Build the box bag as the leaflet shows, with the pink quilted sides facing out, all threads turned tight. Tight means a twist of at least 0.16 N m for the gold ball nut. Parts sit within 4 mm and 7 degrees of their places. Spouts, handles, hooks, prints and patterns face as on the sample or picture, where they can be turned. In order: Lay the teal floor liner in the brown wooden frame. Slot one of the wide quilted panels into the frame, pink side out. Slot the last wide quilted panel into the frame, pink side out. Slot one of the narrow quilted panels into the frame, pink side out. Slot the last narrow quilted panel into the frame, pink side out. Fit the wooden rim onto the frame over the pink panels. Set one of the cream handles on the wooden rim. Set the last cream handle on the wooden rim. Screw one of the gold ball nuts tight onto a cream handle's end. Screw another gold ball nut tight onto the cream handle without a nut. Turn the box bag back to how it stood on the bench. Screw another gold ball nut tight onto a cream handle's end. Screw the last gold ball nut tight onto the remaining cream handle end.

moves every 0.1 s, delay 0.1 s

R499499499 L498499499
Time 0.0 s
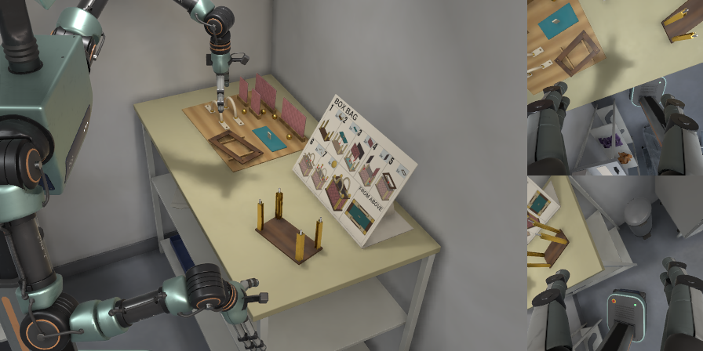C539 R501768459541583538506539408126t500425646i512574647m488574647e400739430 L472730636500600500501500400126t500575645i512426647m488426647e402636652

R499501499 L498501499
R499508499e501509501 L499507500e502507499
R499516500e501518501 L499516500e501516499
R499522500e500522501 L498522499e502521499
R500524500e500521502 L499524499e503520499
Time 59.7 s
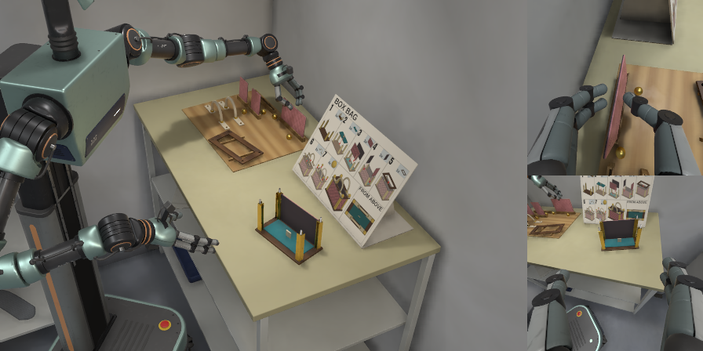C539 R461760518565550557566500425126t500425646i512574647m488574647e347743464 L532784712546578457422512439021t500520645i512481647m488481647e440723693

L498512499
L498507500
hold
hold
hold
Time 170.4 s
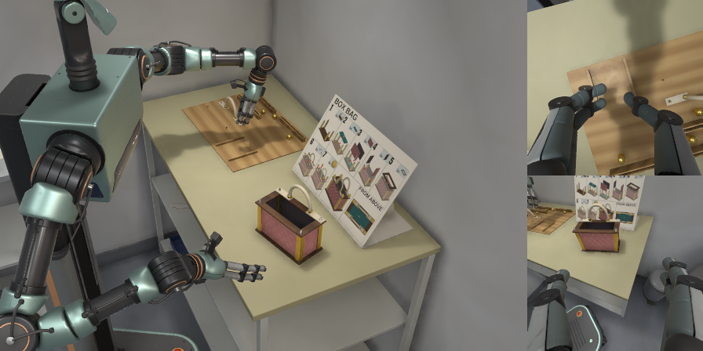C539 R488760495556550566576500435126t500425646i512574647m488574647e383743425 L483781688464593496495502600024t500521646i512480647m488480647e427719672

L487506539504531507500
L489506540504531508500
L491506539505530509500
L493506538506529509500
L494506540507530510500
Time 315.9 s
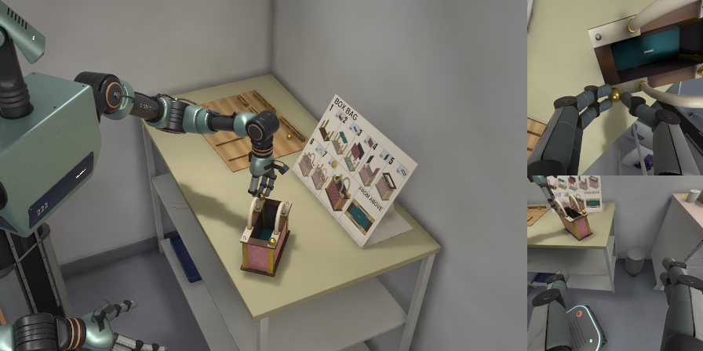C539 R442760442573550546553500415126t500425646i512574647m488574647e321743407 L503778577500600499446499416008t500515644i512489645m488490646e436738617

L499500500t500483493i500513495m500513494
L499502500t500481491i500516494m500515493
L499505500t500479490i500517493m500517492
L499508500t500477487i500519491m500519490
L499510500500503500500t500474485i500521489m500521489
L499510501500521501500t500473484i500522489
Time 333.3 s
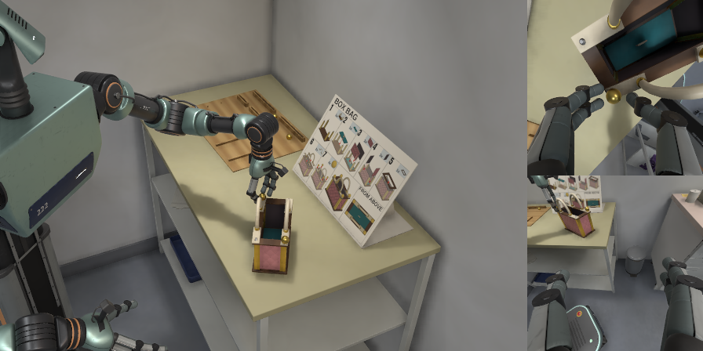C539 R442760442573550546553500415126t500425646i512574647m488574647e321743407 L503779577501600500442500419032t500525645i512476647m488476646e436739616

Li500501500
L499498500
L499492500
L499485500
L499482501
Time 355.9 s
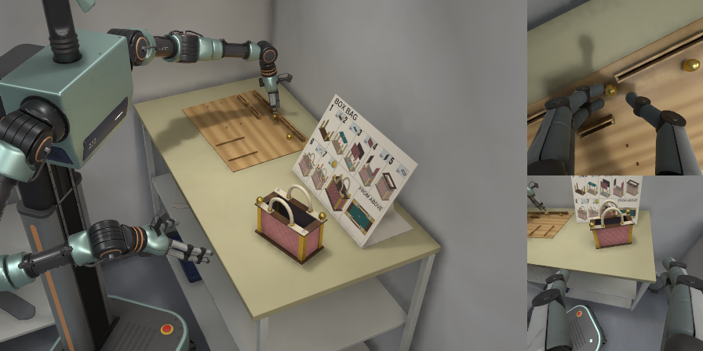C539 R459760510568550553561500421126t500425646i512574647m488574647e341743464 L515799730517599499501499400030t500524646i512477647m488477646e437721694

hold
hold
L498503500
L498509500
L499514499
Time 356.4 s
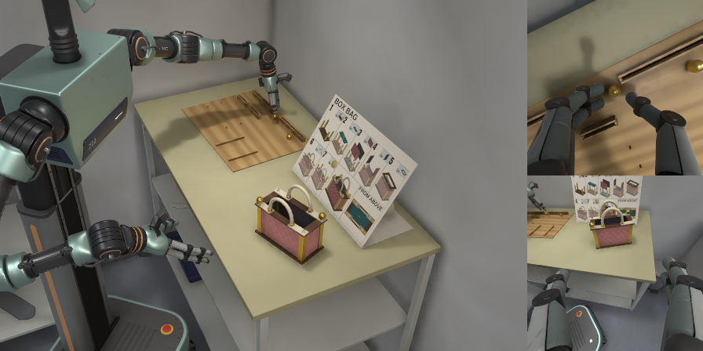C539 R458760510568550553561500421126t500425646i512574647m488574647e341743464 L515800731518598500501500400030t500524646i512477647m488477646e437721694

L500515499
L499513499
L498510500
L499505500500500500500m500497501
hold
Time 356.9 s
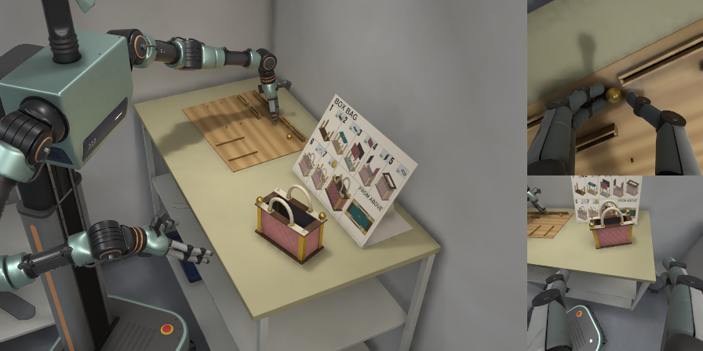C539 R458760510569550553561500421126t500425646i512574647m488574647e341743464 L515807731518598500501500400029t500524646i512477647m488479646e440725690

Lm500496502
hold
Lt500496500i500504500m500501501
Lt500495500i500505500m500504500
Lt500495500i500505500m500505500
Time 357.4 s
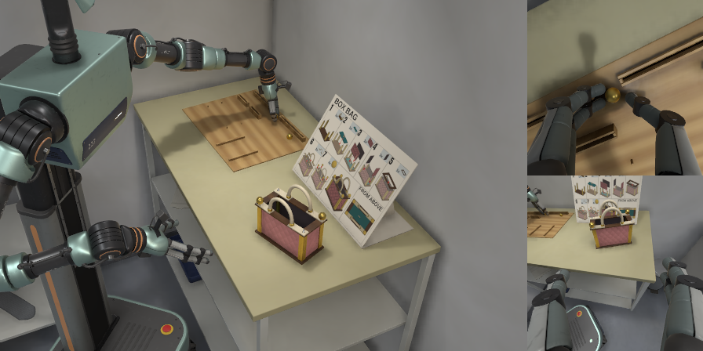C539 R458760510569550553561500421126t500425646i512574647m488574647e341743464 L515807731517598501501500400026t500522646i512479647m488479647e441726690

Lt500495500i500505500m500505500
L499500499t500495500i500505500m500505500
Lt500495500i500505500m500505500
Lt500500499i500500499m500505500
Lt500501499i500500499m500505500
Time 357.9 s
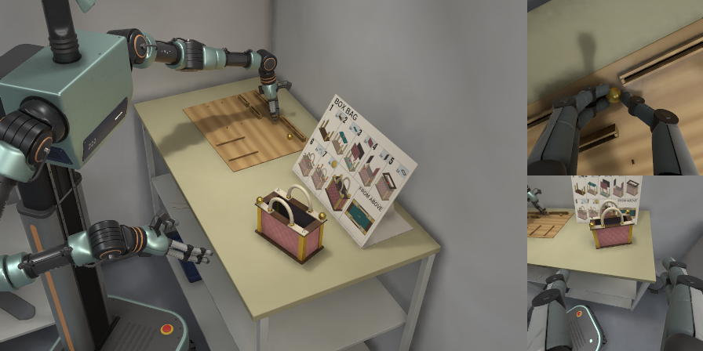C539 R458760510568550553561500421126t500425646i512574647m488574647e341743464 L515807731517598500501500400014t500516646i512484647m488485647e441726689

Lm500505500
Lt500496499i500503499m500501499
Lt500491497i500506498m500503498
Lt500488496i500509497m500506497
Lt500489496m500507497
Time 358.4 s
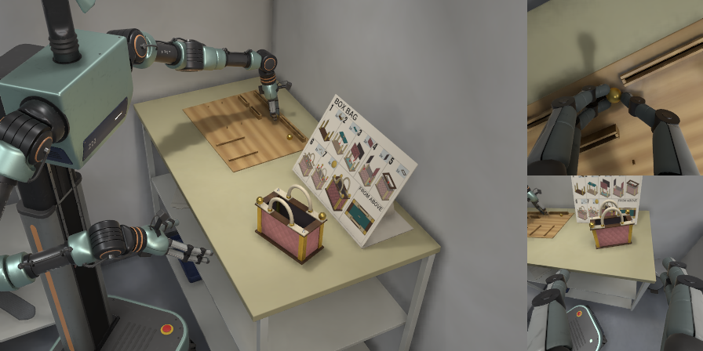C539 R458760510568550553561500421126t500425646i512574647m488574647e341743464 L515808731517599500501500400012t500515645i512485646m488487646e441726689

L499496500
L499491500m500507498
L499483500
L499479500
L498482500
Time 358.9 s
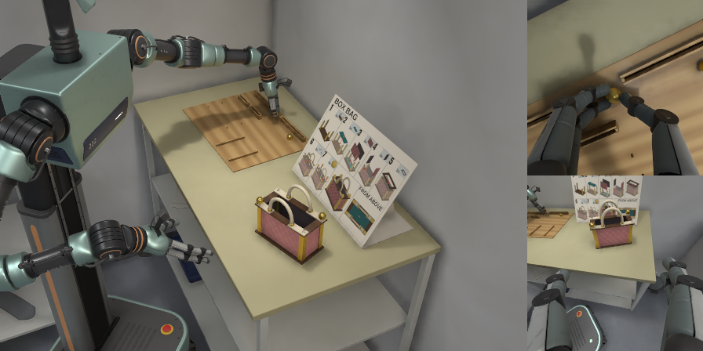C539 R459760510568550553561500421126t500425646i512574647m488574647e341743464 L515803731517599500501500400011t500515645i512485646m488487646e439724691

L498487499
L499492499
hold
hold
hold
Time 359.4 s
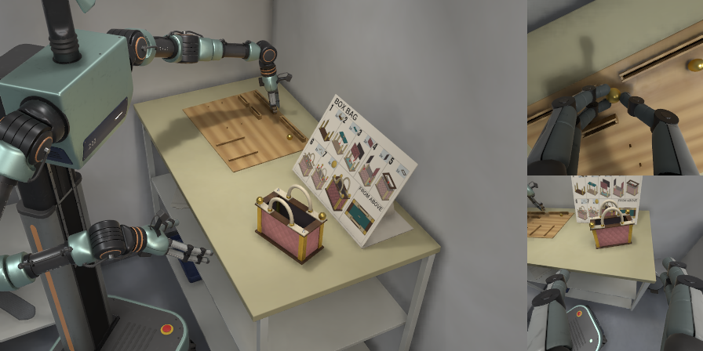C539 R459760510568550553561500421126t500425646i512574647m488574647e341743464 L515799731517599500501500400011t500515645i512485646m488487646e437721694

L498497494500497500500
L498494487501494501500
L498490475501489502500
L498487463501483503500
L496486454500480503500
L495486449500479502500
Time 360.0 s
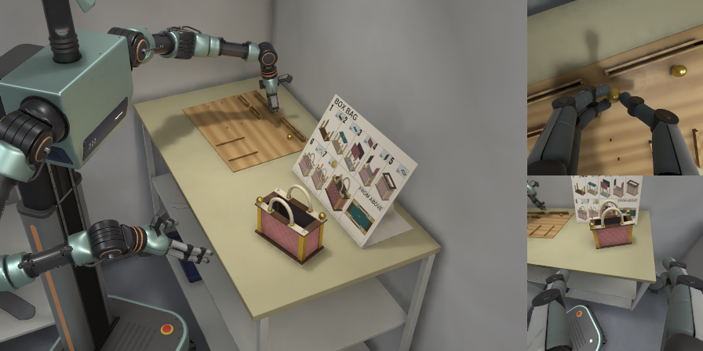C539 R458760510568550553561500421126t500425646i512574647m488574647e341743464 L515796721514599504517502401011t500515645i512485646m488487646e432717698

L494486448501478502500
L493485449501478502500
L492484453501479500500
L490485460501481499500
L490489472500487500500
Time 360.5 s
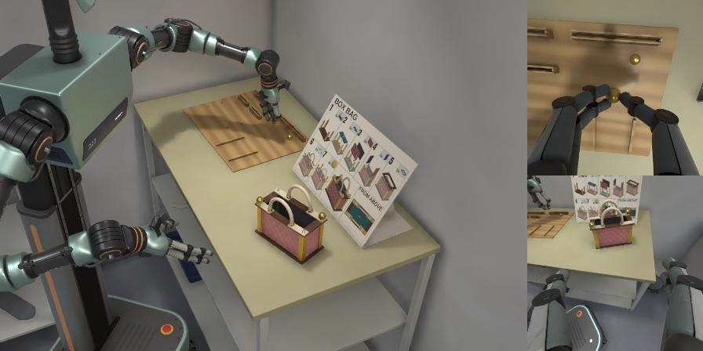C539 R459760510569550553561500421126t500425646i512574647m488574647e341743464 L511788692508599511556505417011t500515645i512485646m488487646e430710701

L493493484500492500500
L496496493
hold
hold
B500499499
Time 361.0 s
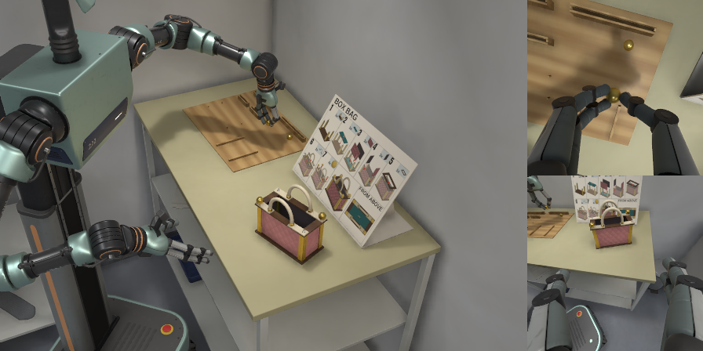C539 R458760510568550553561500421126t500425646i512574647m488574647e341743464 L509786686507599513564505424011t500515645i512485646m488487646e430710701

B498492490
B494480474
Lt500492497i500509497 B490466457
B487455444
L495494494 B485449436
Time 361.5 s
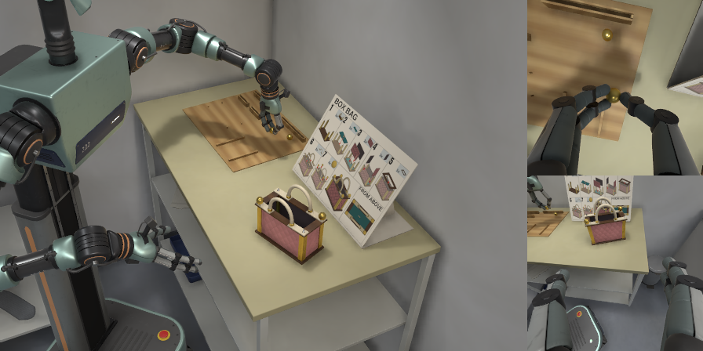C539 R447759495573551546553500416126t500425646i512574647m488574647e321742456 L513787666508599511557505418011t500515645i512485646m488487646e437709683

B485450437
B486455442
B489465454
B493478470
B497493489
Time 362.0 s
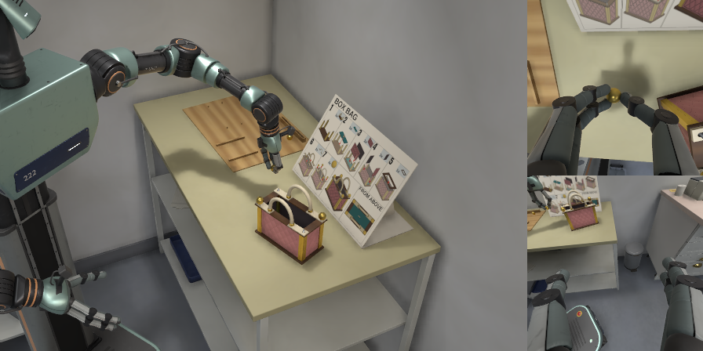C539 R412760459581549531535501406126t500425646i512574647m488574647e286743450 L512785613511599510539506408011t500515645i512486646m488488646e442710650

hold
hold
hold
hold
hold
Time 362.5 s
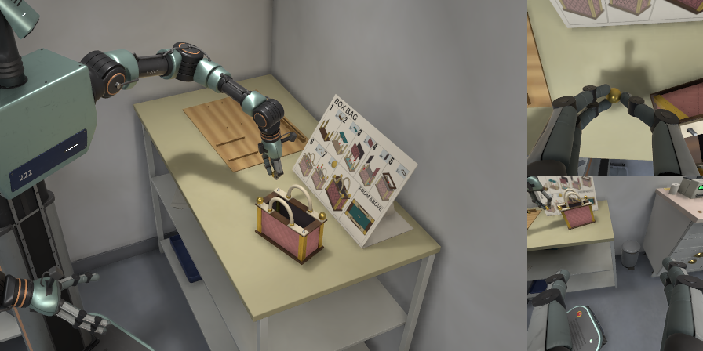C539 R413760460581550530534500406126t500425646i512574647m488574647e286743451 L514787613510599510538505408011t500515645i512486646m488488646e443710650

hold
hold
hold
hold
L500495497500498500500
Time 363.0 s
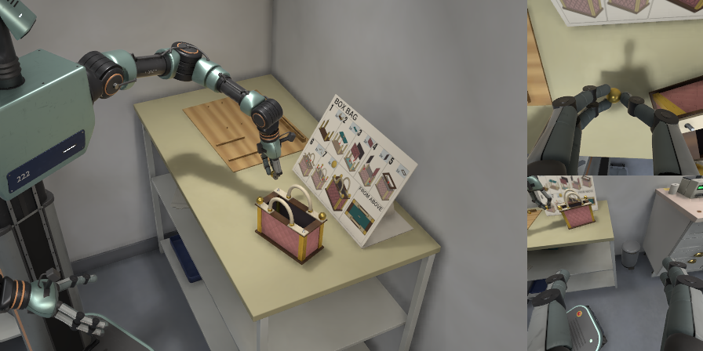C539 R411760460581550530534500406126t500425646i512574647m488574647e286743451 L513786612511599510538505408011t500515645i512486646m488488646e443710650

L500490492500496499500
L501485484499493498500
L503480476499490498500
L504478467499488498500
L503479462499487498500
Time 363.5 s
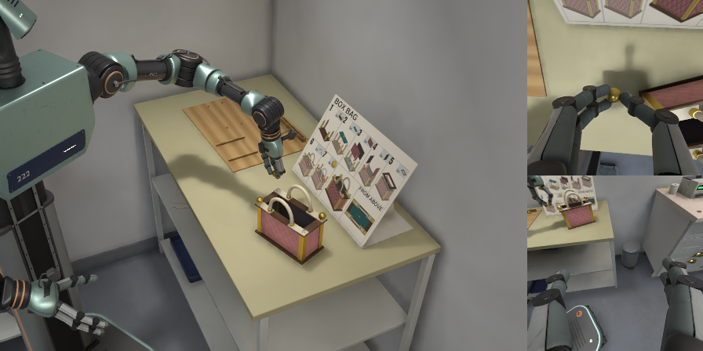C539 R411760460581550530534500406126t500425646i512574647m488574647e286743451 L514780606511599510547503412011t500515645i512486646m488488646e443717647

L502482462499488497500
L501486467500489497500
L499491477500492498500
L499494486500496499500
L499496494
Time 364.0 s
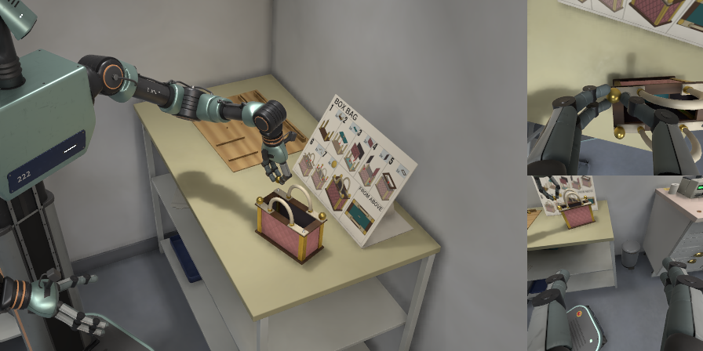C539 R412760459581550530534500406126t500425646i512574647m488574647e286743451 L516772587513598511565500424011t500515645i512486646m488488646e447736627

hold
L499499501500500500500
hold
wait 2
L499504500500499500500
L499508501500498500500
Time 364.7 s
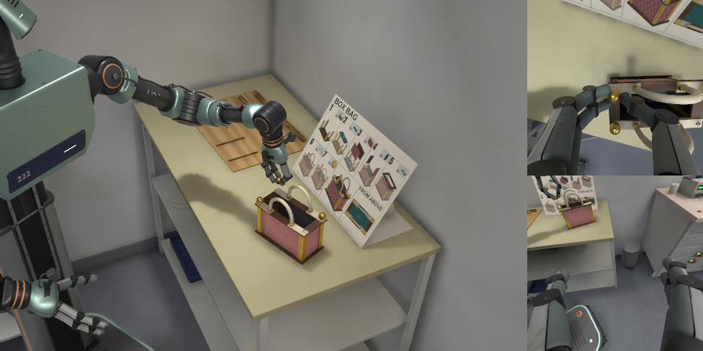C539 R411760459581550530534500406126t500425646i512574647m488574647e286743451 L516771586513598511565500424011t500515645i512486646m488488646e448737626

L499510501500497500500
L499509500
L499507500
L499506500
L499505500
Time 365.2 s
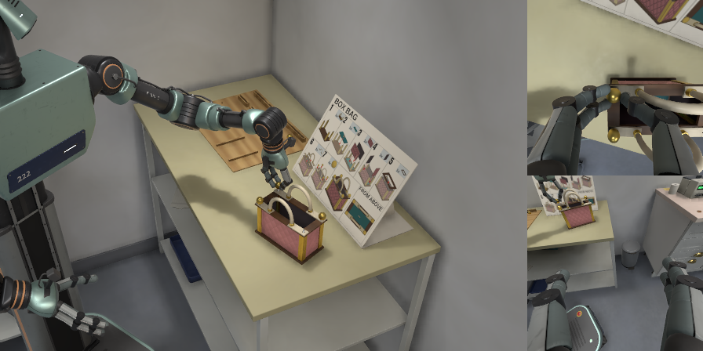C539 R412760459581550530534500406126t500425646i512574647m488574647e286743451 L516776586513598512568500426011t500515645i512486646m488488646e446739625

L499504500
L499502501
hold
hold
L499501501500502500500t500490496i500510496m500509496
L499502501500508500500t500486495i500513495m500511495
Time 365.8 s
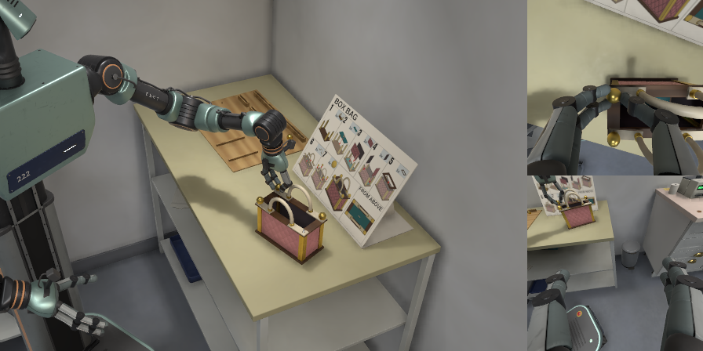C539 R411760459581550530534500406126t500425646i512574647m488574647e286743451 L516778586513598512568500426011t500515645i512486646m488488646e446740625

L498502501499526500500t500485494
L498502502499543500500i500513495
L498502503499551498500
L498502503498552497500m500511496
L498502503498554497500
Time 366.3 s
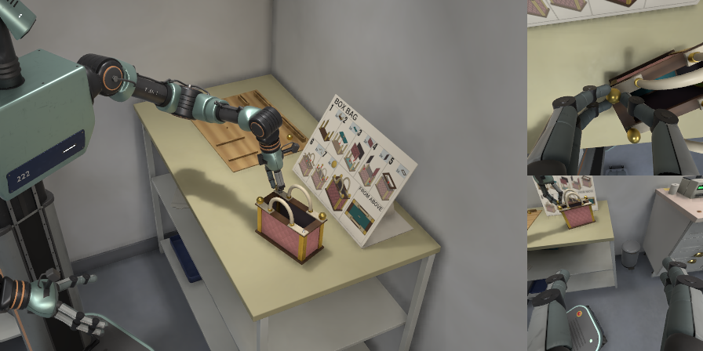C539 R411760459581550530534500406126t500425646i512574647m488574647e286743451 L515778587518598503520499402010t500514645i512486646m488488646e444734635

L499502503499553498500
L499502503501553497500
L500502503502552496500
L500502503503552495500
L500501502504552495500
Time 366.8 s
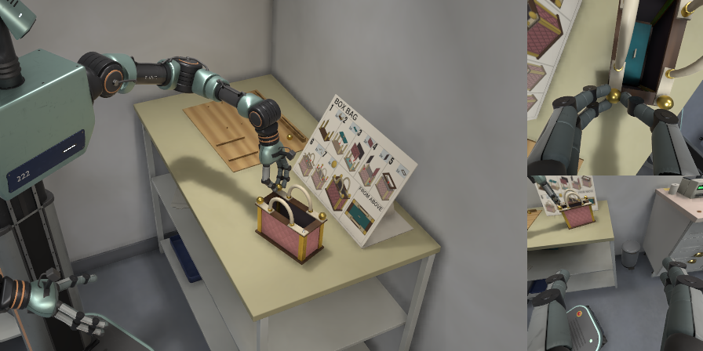C539 R411760459581550530534500406126t500425646i512574647m488574647e286743451 L515778587517597484430501429010t500515645i512486646m488488646e443718646

L501502502506553494500
L501502501507552494500
L501501501508552494500
L501501500509552493500
L501501500509552492500
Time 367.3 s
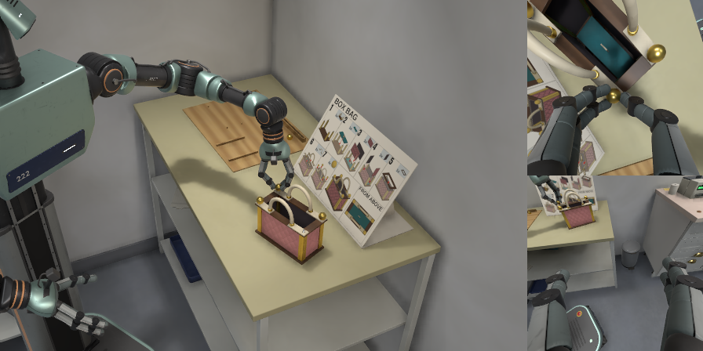C539 R411760460581550530534500406126t500425646i512574647m488574647e286743451 L515778588510598482402513516010t500514645i512486646m488488646e444722644

L500501499509553492500
L500501499508551492500
L500501499508551491500
L499502499507553492500
L499502499506552493500
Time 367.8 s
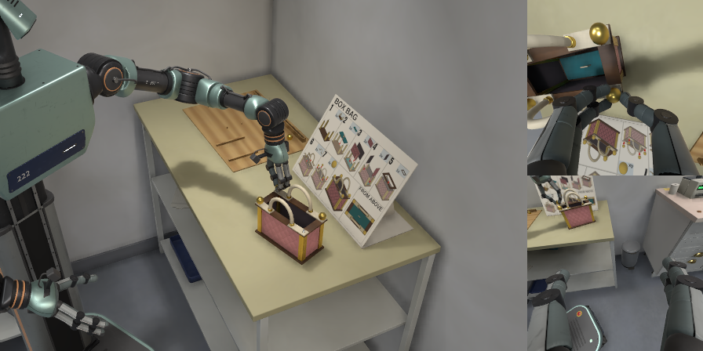C539 R411760460581550530534500406126t500425646i512574647m488574647e286743451 L516778588511599489459515590010t500514645i512486646m488488646e445726640

L499502499506552494500
L499502499506553494500
L499502499506553494500
L499502499506552494500
L499502500506552494500
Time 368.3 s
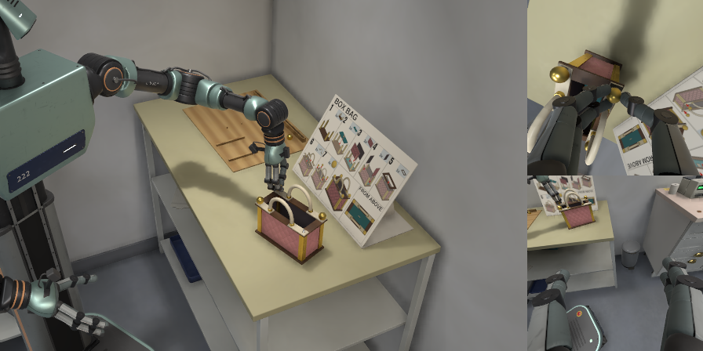C539 R411760459581550530534500406126t500425646i512574647m488574647e286743451 L516778588512599489561502580010t500515645i512487645m488489646e445727640

L499502500506552494500
L499502500506552494500
L499502500506552494500t500489495i500509497m500507496
L499502500506553494500t500496498i500503499m500502499
L499502500505549494500t500501500i500499501m500499501
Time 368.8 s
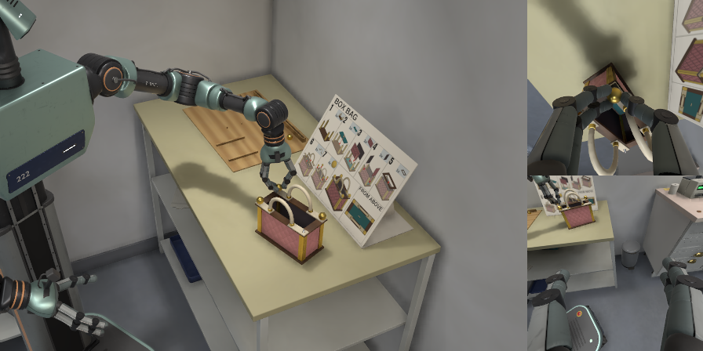C539 R411760459581550530534500406126t500425646i512574647m488574647e286743451 L516778587511599489599489497010t500516645i512487644m488490645e445727639

L500502500503532496500t500501500i500497501m500497501
L501503501501508499500t500502500i500496501m500496501
L501503502496481501500t500503499i500496500m500495500
L500500502492459503500i500497500m500496500
L499498502492448505500t500502500i500497500m500497500
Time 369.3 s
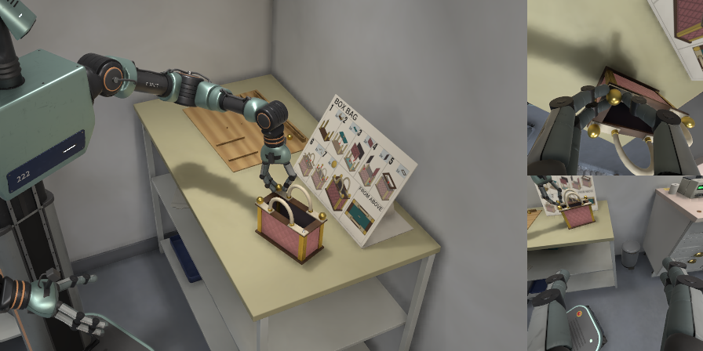C539 R412760459581550530534501406126t500425646i512574647m488574647e286743451 L516779587512598487597486481018t500519645i512483645m488485646e444725641

L498497501492446506500i500499500
L498497501493445507500i500502500
L498497501493444508500m500501500
L499497500492443508500i500501500m500498500
L499497501492445507500i500499501
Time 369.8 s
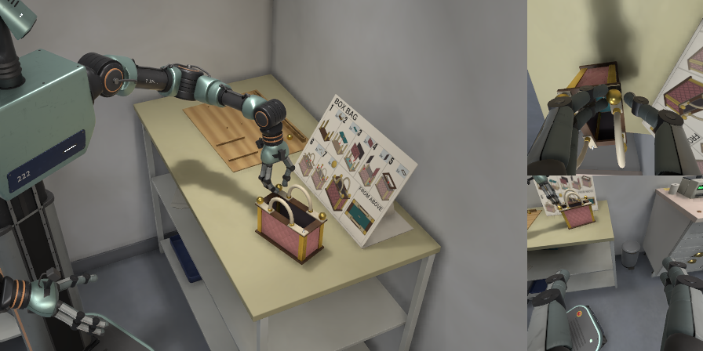C539 R411760460581550530534500406126t500425646i512574647m488574647e286743451 L516779588513598487575499566021t500521645i512483645m488483646e444724642

L498497501492445507500i500498501
L497497501492444508500i500498501m500498500
L497498500492444508500i500498501
L498498500493445508500
L498498500493445507500
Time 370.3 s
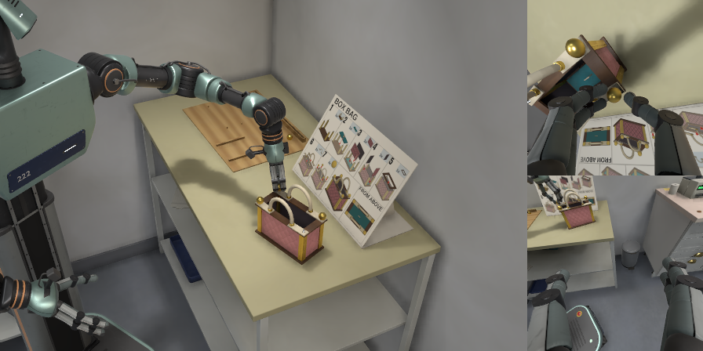C539 R411760460581550530534500406126t500425646i512574647m488574647e286743451 L516778588513598486473517595023t500521645i512481646m488480646e444722643

L498499499492444507500i500499500
L498499499492444508500
L498499500492444508500
L499499500493445507500
L499499499492444507500
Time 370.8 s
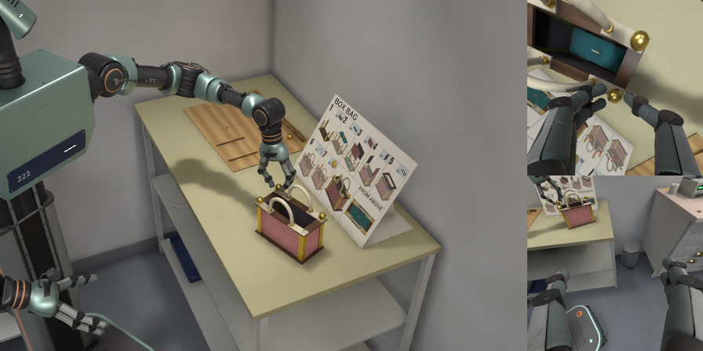C539 R412760460581550530534500406126t500425646i512574647m488574647e286743451 L515778588513598487404516523024t500521645i512480647m488480646e444722644

L499499499492444508500
L499499500492444508500
L499499499492444507500
L499500499493444507500
L499501500493445508500
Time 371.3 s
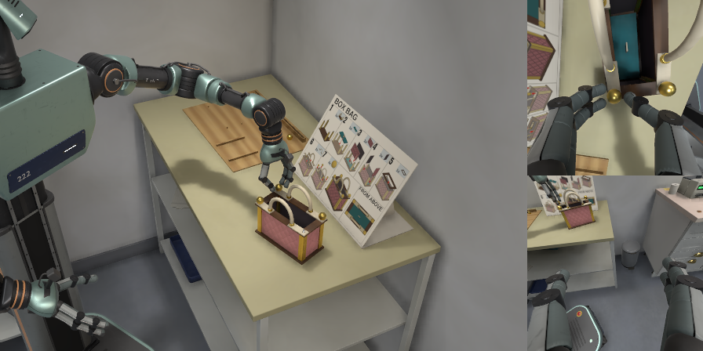C539 R412760460581550530534500406126t500425646i512574647m488574647e286743451 L515778587514598486424502435024t500521645i512480647m488480646e444722643

L500501500492445508500
L500500500492445507500
L500500500493444507500t500497500i500503500m500503500
L500500500494445508500t500495500i500505500m500505500
L500500500495448509500t500495500
